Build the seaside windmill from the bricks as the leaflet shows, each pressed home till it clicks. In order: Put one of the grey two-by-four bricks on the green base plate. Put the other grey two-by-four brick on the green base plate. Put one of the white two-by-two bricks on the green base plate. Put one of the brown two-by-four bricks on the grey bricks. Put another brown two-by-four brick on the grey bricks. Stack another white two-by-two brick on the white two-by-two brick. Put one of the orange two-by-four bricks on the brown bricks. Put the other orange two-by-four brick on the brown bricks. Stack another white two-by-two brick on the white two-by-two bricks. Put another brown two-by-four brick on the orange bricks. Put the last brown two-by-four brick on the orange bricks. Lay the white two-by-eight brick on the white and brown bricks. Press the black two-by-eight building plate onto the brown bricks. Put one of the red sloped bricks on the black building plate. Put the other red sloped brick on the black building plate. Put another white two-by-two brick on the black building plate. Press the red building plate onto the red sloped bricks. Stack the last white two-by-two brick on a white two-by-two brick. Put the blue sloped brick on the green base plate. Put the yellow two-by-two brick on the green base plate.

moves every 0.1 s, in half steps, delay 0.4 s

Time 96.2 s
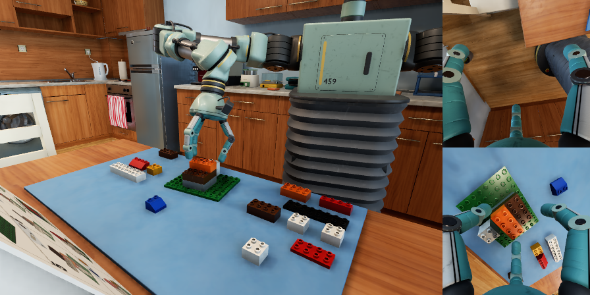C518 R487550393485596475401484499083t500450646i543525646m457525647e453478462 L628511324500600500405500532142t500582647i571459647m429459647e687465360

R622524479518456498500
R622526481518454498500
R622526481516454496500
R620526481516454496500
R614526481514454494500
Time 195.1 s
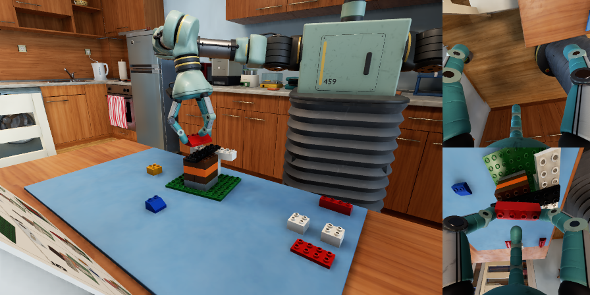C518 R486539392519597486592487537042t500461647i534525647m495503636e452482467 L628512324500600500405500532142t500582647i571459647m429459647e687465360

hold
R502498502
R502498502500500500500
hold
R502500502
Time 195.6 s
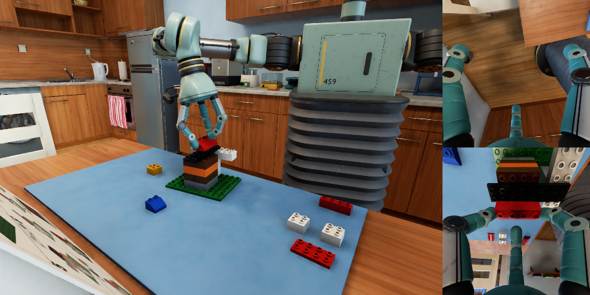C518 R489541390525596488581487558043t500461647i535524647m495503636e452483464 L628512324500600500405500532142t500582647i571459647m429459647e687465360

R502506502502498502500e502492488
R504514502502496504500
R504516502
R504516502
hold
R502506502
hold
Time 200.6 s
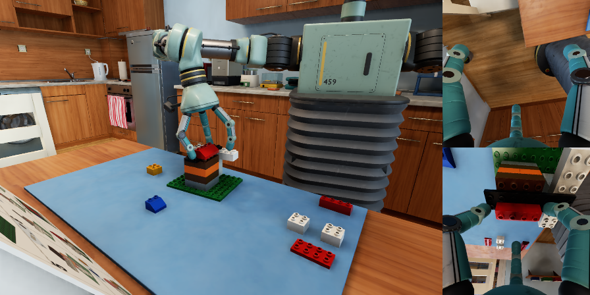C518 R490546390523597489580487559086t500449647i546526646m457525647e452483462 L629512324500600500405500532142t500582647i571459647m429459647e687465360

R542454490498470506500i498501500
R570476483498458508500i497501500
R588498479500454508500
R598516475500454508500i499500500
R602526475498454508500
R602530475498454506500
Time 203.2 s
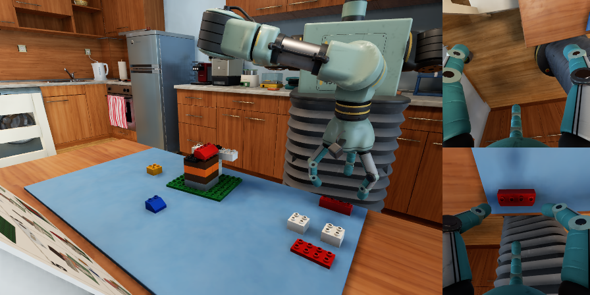C518 R563560372510598514461491592084t500450647i544525647m457525647e496484395 L629512323500600500405500532142t500582647i571459647m429459647e688465360

hold
hold
R498498504
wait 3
R498514502
R498530502
R498540504
R498536504
R498528502
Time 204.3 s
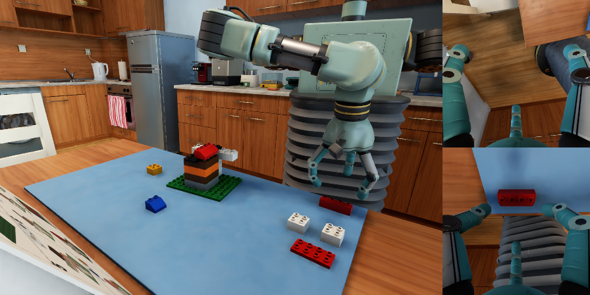C518 R563560372510599514461491592084t500450647i544525647m457525647e496484395 L629512323500600500405500532142t500582647i571459647m429459647e688465360

R498520502
R500512502
hold
hold
hold
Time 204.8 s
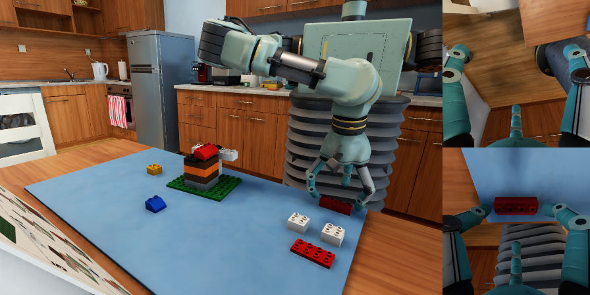C518 R562567372510599514461491592084t500450647i544525647m457525647e496489395 L629512323500600500405500532142t500582647i571459647m429459647e688465360

Rt500504500i496498500m504498500
Rt500512500i489494500m510494500
Rt500512500m510494500
Rt500512500i490494500m510494500
Rt500498500i501500500m511494500
Rt500505498i494494498m505497498
Rt500515496i481486494m514492494
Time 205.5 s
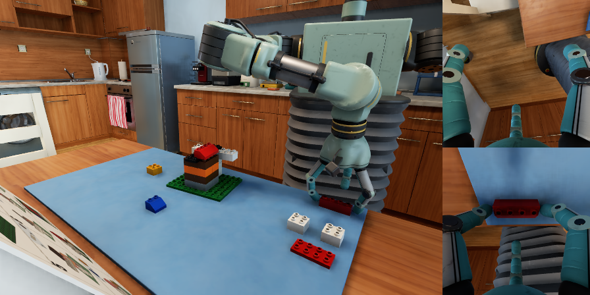C518 R563568372510599514461491592072t500456647i539522647m462522647e496490394 L629512323500600500405500532142t500582647i571459647m429459647e688465360

Rt500526492i471481488m522487488
Rt500526492i470479488m522487489
Rt500528491i473474487m516491492
Ri479469488m506496498
Rt500527491i483466489m501500501
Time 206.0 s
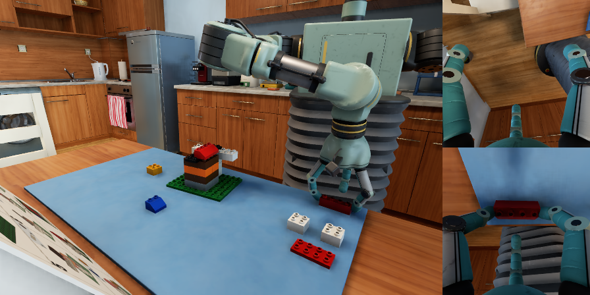C518 R563568372510599514461491592057t500459646i534525646m477513644e496490395 L629512323500600500405500532142t500582647i571459647m429459647e688465360

Rt500526492i484465489
hold
hold
R498488502i483465488
R498478502
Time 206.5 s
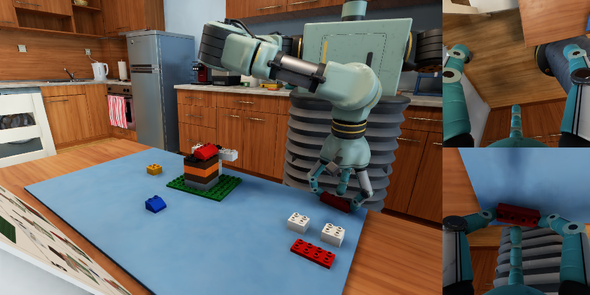C518 R563568372510599514461491592040t500461646i525529645m495503636e496490395 L629512323500600500405500532142t500582647i571459647m429459647e688465360

R498464502i484464488
R496456504500496500500
R478452510498484500500
R458454516496468500500t499528491i484464488
R432456525496456500500
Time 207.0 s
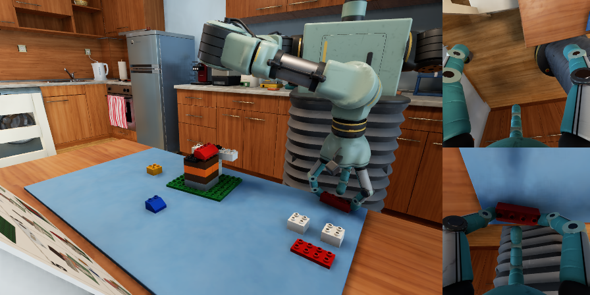C518 R563566372510599514461491592041t500460646i527528645m495503636e496488395 L629512323500600500405500532142t500582647i571459647m429459647e688465360

R416458529496452500500
R406460533496450502500
R404460533496450502500
R404462533496450502500
R404462533496450502500
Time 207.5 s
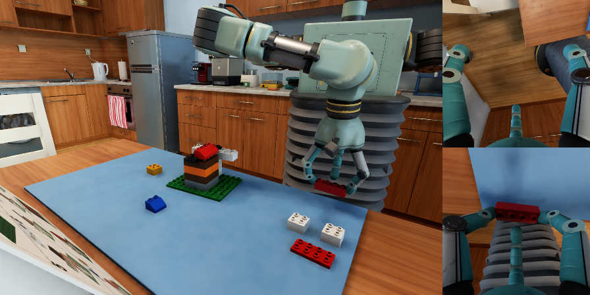C518 R555558374508599513445493583042t500460646i531525647m495503636e489479400 L629512323500600500405500532142t500582647i571459647m429459647e688465360

R404462533498450502500
R404462533498450502500i481465486
R404464533498450502500
R404464533500450502500
R404464533500450502500
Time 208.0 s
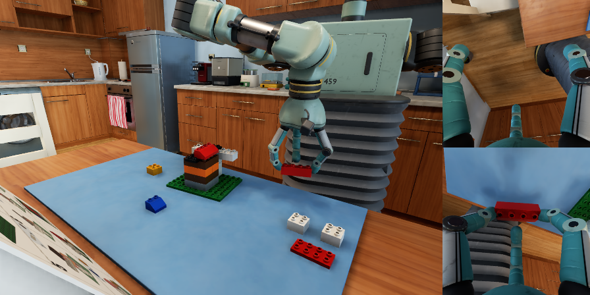C518 R535550380502599512419495559042t500460646i532525647m495503636e477470413 L629512324500600500405500532142t500582647i571459647m429459647e688465360

R406462531500450502500t499528491i477467486
R406462533500450502500
R406462533502450502500e475468574
R404464533502450504500
R404466531502450504500
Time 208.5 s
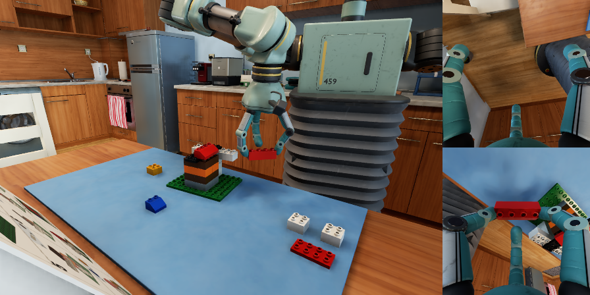C518 R515543386497599511404494527044t500460646i536523647m495503636e467463429 L629512324500600500405500532142t500582647i571459647m429459647e688465360

R404468531502450504500e475498572
R406474533504450504500e475512566
R412488531504450504500e475528556
R426504525506450504500e480528544
R450520518506450504500e486528522
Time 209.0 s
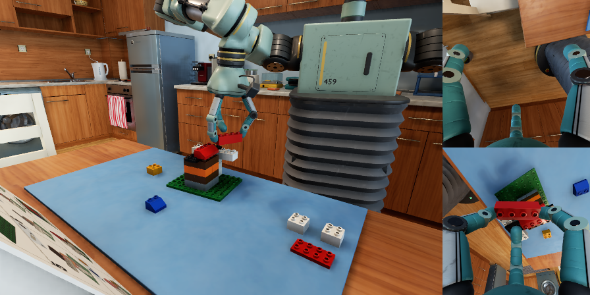C518 R494536392492599510401493491043t500460646i536523647m495503636e461458446 L629512324500600500405500532142t500582647i571459647m429459647e688465360

R474530510506452504500e490530504
R492524504504466502500e494522496
R500512502502482502500e496516494
Re500504494
hold
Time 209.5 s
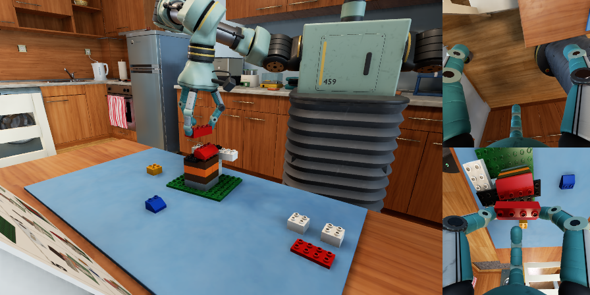C518 R479535397487599509409492460043t500460646i536523647m495503636e457463455 L628512324500600500405500532142t500582647i571459647m429459647e687465360

hold
hold
hold
hold
R502498500
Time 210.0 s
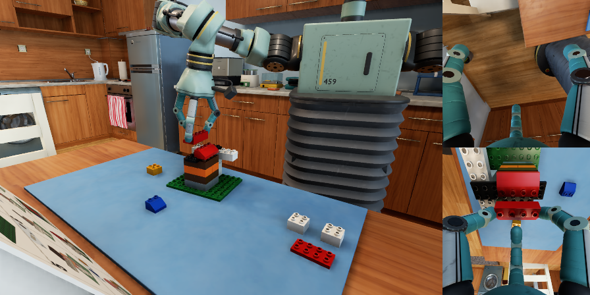C518 R478538397484598509416491447043t500460646i536523647m495503636e456465455 L629512324500600500405500532142t500582647i571459647m429459647e687465360

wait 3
R500508502498496498500
R498518502496496498500
R498526502496496498500
R500526502
R502522502
R502516500
R502510502
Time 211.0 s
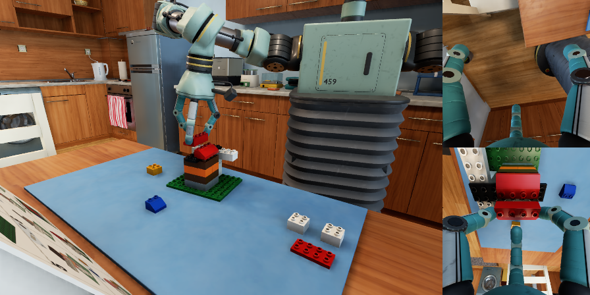C518 R477540397485599507417491446043t500460646i536523647m495503636e456466455 L629512324500600500405500532142t500582647i571459647m429459647e687465360

R502506502
hold
hold
R500500500
hold
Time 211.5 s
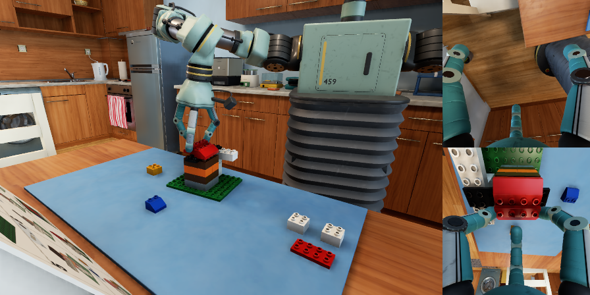C518 R477544397485599507417491445043t500460646i536523647m495503636e456469455 L628512324500600500405500532142t500582647i571459647m429459647e687465360

R500500502
R502500502
hold
hold
hold
R502500502t499527491i475468486
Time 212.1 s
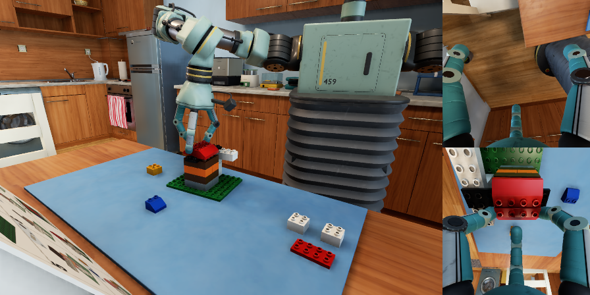C518 R477545397485599506417491445043t500460646i536523647m495503636e455469455 L629512324500600500405500532142t500582647i571459647m429459647e687465360

R502504502
R502508502
R502512502
R500516502
R500518502
R500516502
hold
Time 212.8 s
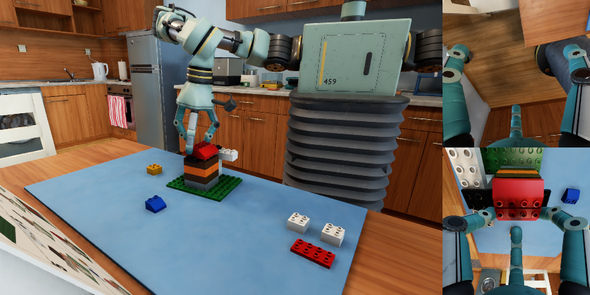C518 R478546397485599506417491445043t500461646i536524647m495503636e455470454 L629512324500600500405500532142t500582647i571459647m429459647e687465360

Ri467477486
hold
hold
Ri472471486
Rt500522493i474469487
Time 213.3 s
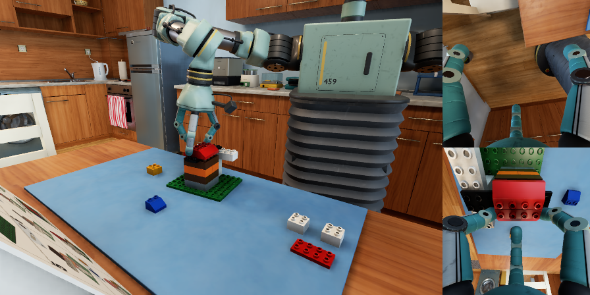C518 R478547397486599506417491445042t500462646i535525646m495503636e455470454 L629512324500600500405500532142t500582647i571459647m429459647e687465360

hold
R496506504i474467487
R496500504
R496496504t500511497i484484495
Rt500501500i499500500
Rt500499500i501501500m499501500
Rt500498500i503501500m497502501
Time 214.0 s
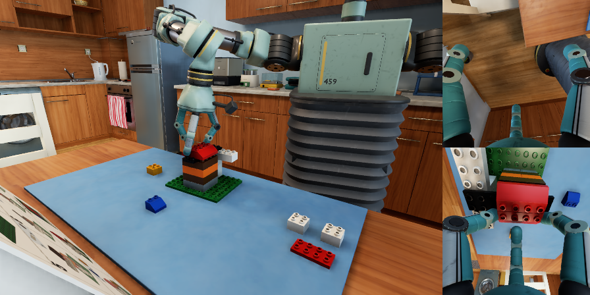C518 R478547397486599506417492444041t500464645i531530646m495503636e455470454 L629512324500600500405500532142t500582647i571459647m429459647e687465360

Rt500497500i503501500m496502501
Rt500492500i508500500m486508505
Rt500485501i515501501m471516509
Rt500488501i513497501m470517508
Rt500493501i506499500m476514505
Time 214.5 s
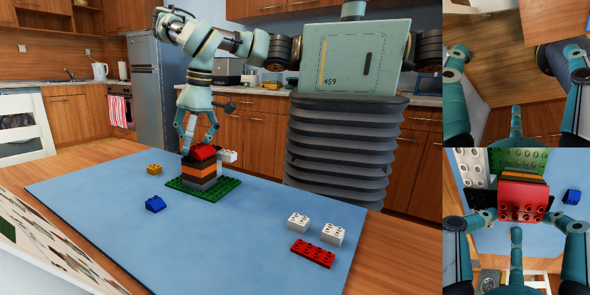C518 R477547397486599506417491445046t500462645i533533646m493504636e455470454 L628512324500600500405500532142t500582647i571459647m429459647e687465360

Rt500498501i500494500m486508502
Ri497494500
hold
Ri498496500m498501500
Ri499497500
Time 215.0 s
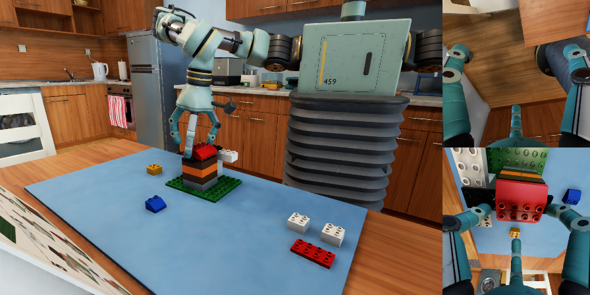C518 R477547397486599507417491445084t500450646i545530646m461523646e455470454 L628512324500600500405500532142t500582647i571459647m429459647e687465360

hold
Ri500499500
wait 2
R502476502
R504454500500498500500t500500499i501500500
R516432490498494498500
R534430476498490496500t500504500i496498500m504498500
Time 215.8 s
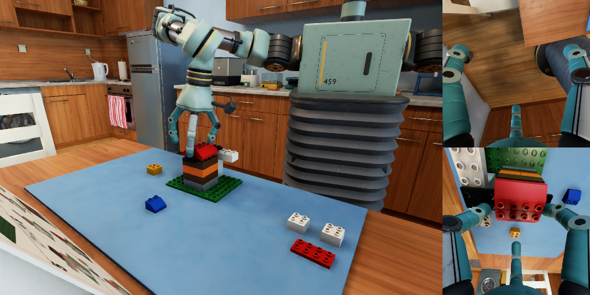C518 R477547397485599506417491445084t500450647i543525647m457525646e455470454 L628512324500600500405500532142t500582647i571459647m429459647e687465360

R560454453498488494500t500512500i489494500m510494500
R583488433500486492500m510494500
R597522421500486492500t500512500i489494500m510494500
R601540417500486492500t500502500i498499500m501499500
R601548419498486494500t500508498i489494497m511494497
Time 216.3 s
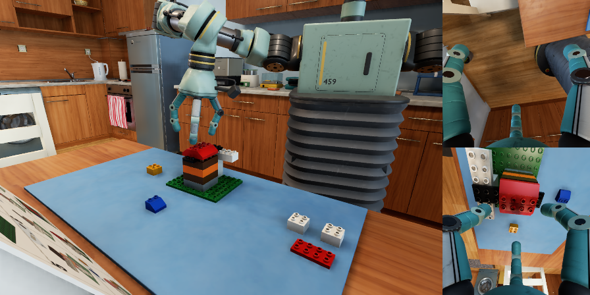C518 R482536394487599505419492442077t500453647i540523647m460523647e457465452 L628511324500600500405500532142t500582647i571459647m429459647e687465360

R601548421496486494500t500503500i497498500m503498500
R601550423496486492500t500504500i496498500m504498500
R601548423496486492500i501500501m499500501
R599550421496484492500t500510497i486492495m513492495
R599550421496484494500t500502500i499500500m501499500
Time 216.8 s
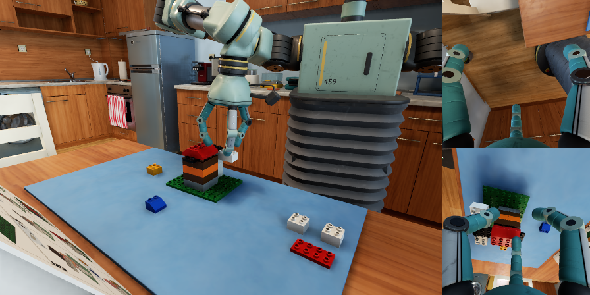C518 R502543377491600504425496434049t500466645i527516645m472516645e466467429 L629512323500600500405500532142t500582647i571459647m429459647e687465360

R595548425496484494500t500506499i492496498m508496498
R589544431496486494500t500496502i506504503m495503503
R573536443496486492500
R556526457496486492500
R532514476
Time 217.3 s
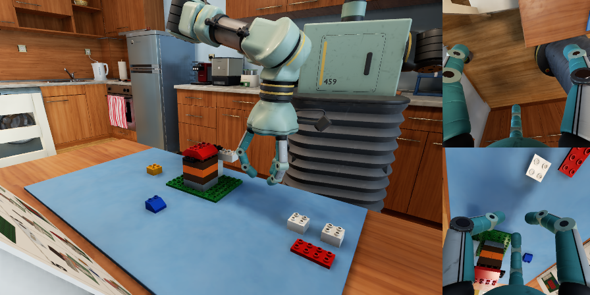C518 R524554360496600502433499426038t500471645i522513645m477513645e480475409 L629512323500600500405500532142t500582647i571459647m429459647e688465360

R514506490
hold
hold
hold
hold
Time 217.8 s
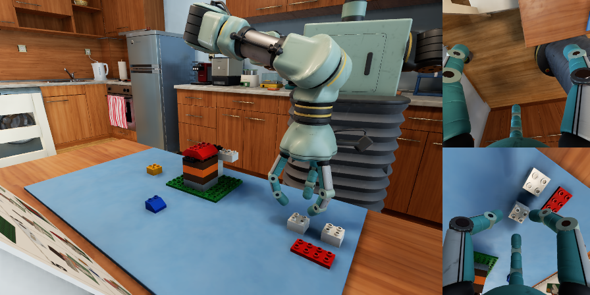C518 R535560351500600500439500421046t500469647i526516647m473515647e488480400 L629512323500600500405500532142t500582647i571459647m429459647e688465360

hold
R498496504
hold
hold
R498498504
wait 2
R498516502
R498534502
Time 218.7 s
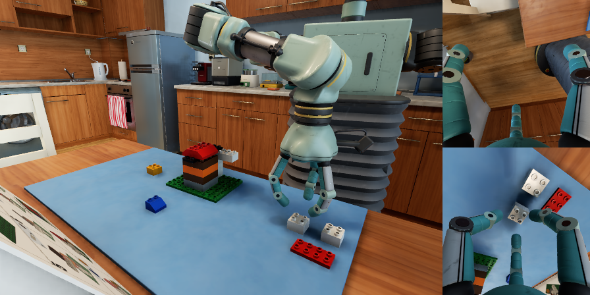C518 R535560351500600500439500421046t500469647i526516647m473515647e488480400 L629512323500600500405500532142t500582647i571459647m429459647e688465360

R498544502
R498538502
R498528502
R498520502
hold
R500504502
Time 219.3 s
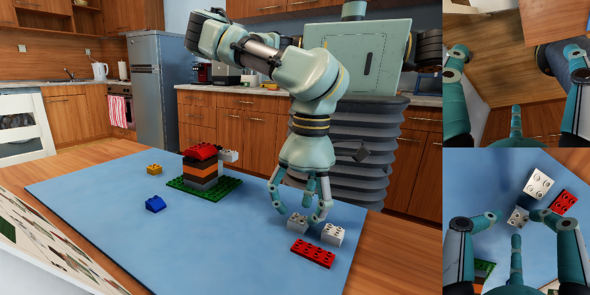C518 R534566351500600500439500421046t500469647i526516647m473515647e488484400 L629512323500600500405500532142t500582647i571459647m429459647e688465360

hold
hold
hold
Rt500504500i496497500m504498500
Rt500512500i489493500m511494500
Rt500512500i489493500m511494500
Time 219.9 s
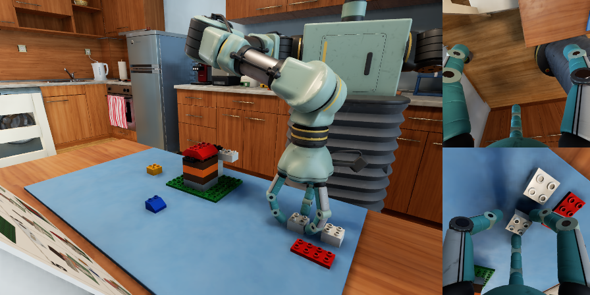C518 R534569351500600500439500421046t500469647i526516647m473515647e489486400 L629512323500600500405500532142t500582647i571459647m429459647e688465360

Rt500511500i494497499m507496500
Rt500502498i491496495m508496496
Rt500511493i479489487m521489487
Rt500519488i469484479m530484479
Rt500520488i469485480m531485479
Rt500520488i468485479m531485479
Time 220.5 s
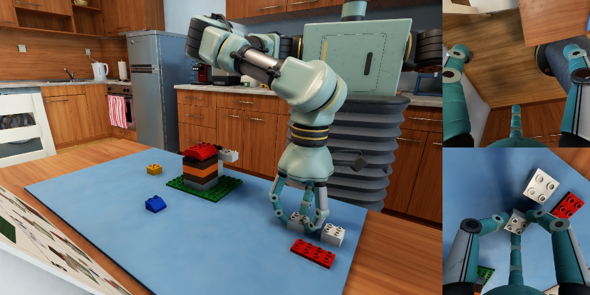C518 R534569351500600500439500421031t500479647i522511648m478512648e489486400 L629512324500600500405500532142t500582647i571459647m429459647e688465360

Rt500520489
hold
Rt500519490m531485479
hold
R500492502
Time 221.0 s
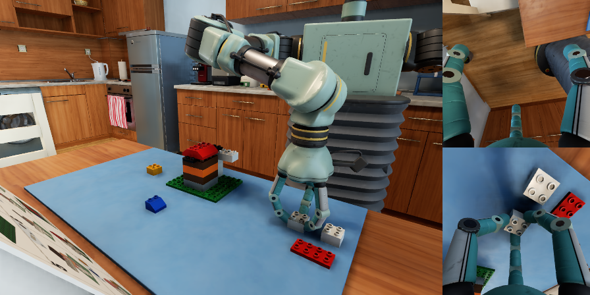C518 R534569351500600500439500421027t500481644i521509646m480510646e489486400 L629512323500600500405500532142t500582647i571459647m429459647e688465360

R500482502
R500470502
R498460504
R490454516i467486479
R472448538500498500500
R453446566498496502500
R437444585
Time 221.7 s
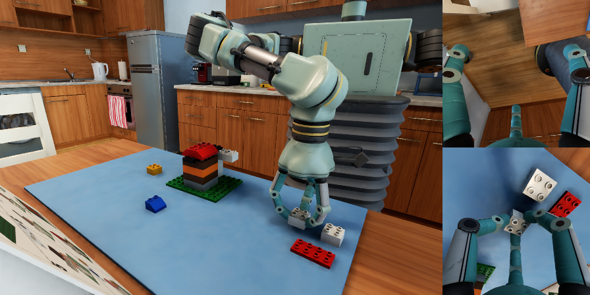C518 R535566351500600500439500421027t500481644i521509646m480510646e488484400 L629512323500600500405500532142t500582647i571459647m429459647e688465360

R431446597498496502500
R427448601500496500500
R427450603500496500500m532486479
R427450603500496500500
R427450603500496502500
